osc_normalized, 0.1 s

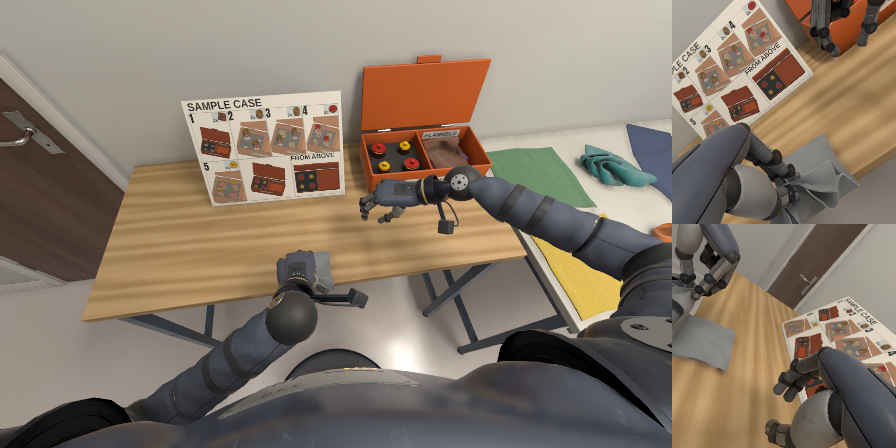R 473 -158 965, 11 29 -95, 33 89 31, 27, tips 15 26 124, 23 68 125, 6 68 126, -10 40 66, -22 39 59. L 338 23 951, 11 0 -99, -99 2 -11, 0, tips 15 -36 125, 24 -49 125, 6 -49 126, -10 -43 56, -22 -42 51. Base. Head -8 58. Camera 119 -10 1526, 52 -7 -85, -14 -99 0

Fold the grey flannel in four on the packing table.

[0.000, 0.000, 0.000, 0.000, 0.000, 0.000, 0.44, 0.000, 0.000, 0.000, 0.000, 0.000, 0.000, 0.000, 0.000, 0.000, 0.000, 0.000, 0.000, 0.000, 0.000, 0.000, 0.036, 0.002, -0.004, 0.003, 0.101, -0.001, 1.00, 0.000, 0.000, 0.000, 0.000, 0.000, 0.000, 0.000, 0.000, 0.000, 0.000, 0.000, 0.000, 0.000, 0.000, 0.000, 0.000, 0.000, 0.000, 0.000, 0.000]
